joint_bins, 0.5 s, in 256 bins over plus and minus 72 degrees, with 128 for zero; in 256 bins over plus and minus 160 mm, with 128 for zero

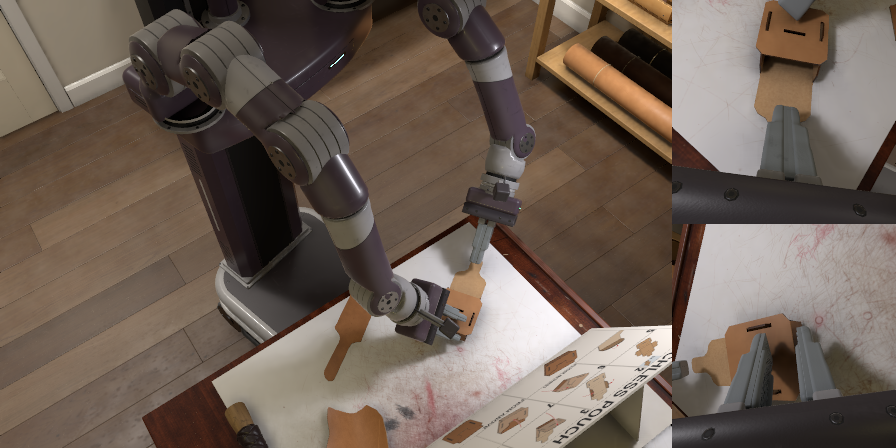R joints 2 68 25 70 100 30 70, 558 -98 805, 36 48 -80, 30 -87 -39, 24. L joints 2 56 70 28 82 47 35, 505 43 806, 24 -71 -66, -95 -31 -1, 0. Torso joints 789. Base. Camera 832 -577 1880, -44 38 -81, 73 68 -8

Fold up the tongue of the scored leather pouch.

129 130 127 127 125 130 131 61 136 139 124 123 127 135 122 0 128 128 128 128
